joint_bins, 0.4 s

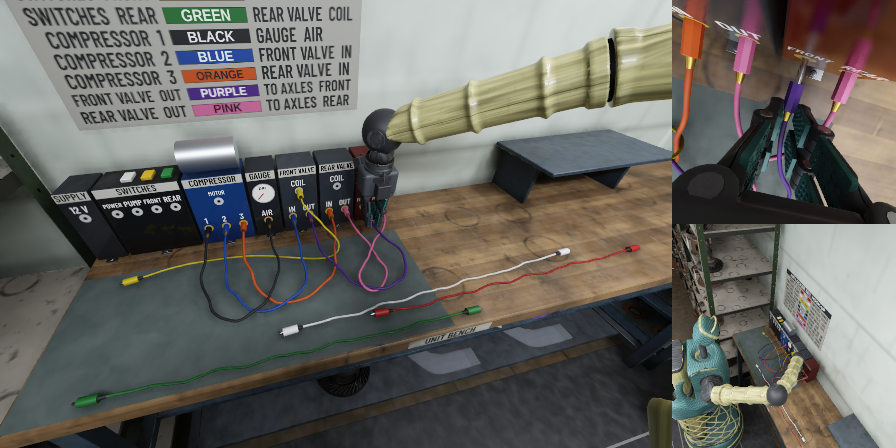R joints 133 34 46 111 -65 -62 48, 706 -135 62, 9 1 -100, 18 -98 0, 13. Torso joints 514. Head -4 39. Camera 136 -6 499, 78 -5 -62, -7 -100 0

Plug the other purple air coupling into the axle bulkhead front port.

121 124 131 116 127 127 124 0 128 128 128
